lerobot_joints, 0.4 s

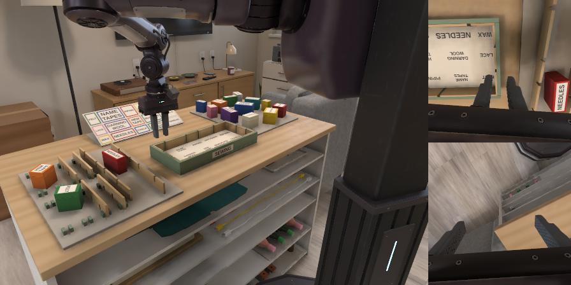R joints 92 80 -99 112 -84 -2 122, 393 -379 168, 0 0 -100, 0 100 0, 110. L joints 103 81 -122 112 -72 -5 138, 374 386 116, 0 0 -100, -31 95 0, 22. Torso joints 766. Base. Camera -489 490 467, 87 -28 -41, -31 -95 0
{"right_j1.pos": 91.8, "right_j2.pos": 79.7, "right_j3.pos": -98.7, "right_j4.pos": 112.2, "right_j5.pos": -83.5, "right_j6.pos": -2.3, "right_j7.pos": 122.5, "right_grip.pos": 100, "left_j1.pos": 103.3, "left_j2.pos": 80.7, "left_j3.pos": -122.1, "left_j4.pos": 112.5, "left_j5.pos": -71.6, "left_j6.pos": -5.1, "left_j7.pos": 138.4, "left_grip.pos": 20, "t1.pos": 766.3, "forward.pos": 0.0, "left.pos": 0.0, "turn_left.pos": 0.0}

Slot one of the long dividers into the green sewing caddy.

{"right_j1.pos": 91.8, "right_j2.pos": 79.6, "right_j3.pos": -98.7, "right_j4.pos": 112.0, "right_j5.pos": -83.5, "right_j6.pos": -2.3, "right_j7.pos": 122.5, "right_grip.pos": 100, "left_j1.pos": 102.3, "left_j2.pos": 91.6, "left_j3.pos": -120.5, "left_j4.pos": 106.9, "left_j5.pos": -72.4, "left_j6.pos": -5.4, "left_j7.pos": 126.1, "left_grip.pos": 20, "t1.pos": 766.1, "forward.pos": -0.1, "left.pos": 0.0, "turn_left.pos": 0.0}
